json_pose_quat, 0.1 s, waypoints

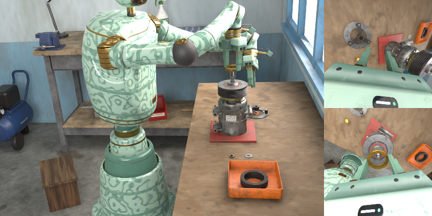R 521 -81 299, -1 -1 -100, 76 -65 0, 56. L 588 109 153, 9 -50 -86, -17 -86 48, 43. Base. Camera 680 -1615 797, -27 88 -40, 96 26 -7
{"right": {"position": [0.521, -0.081, 0.299], "rotation": [0.004, 0.907, 0.421, -0.007], "gripper": 0.056}, "left": {"position": [0.588, 0.109, 0.153], "rotation": [0.254, 0.962, -0.070, 0.067], "gripper": 0.043}, "base": [0.000, 0.000, 0.000]}

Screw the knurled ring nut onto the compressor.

{"right": {"position": [0.521, -0.082, 0.298], "rotation": [0.003, 0.911, 0.413, -0.004], "gripper": 0.046}, "left": {"position": [0.606, 0.118, 0.114], "rotation": [0.083, 0.988, -0.127, 0.024]}, "base": [0.000, 0.001, 0.000]}
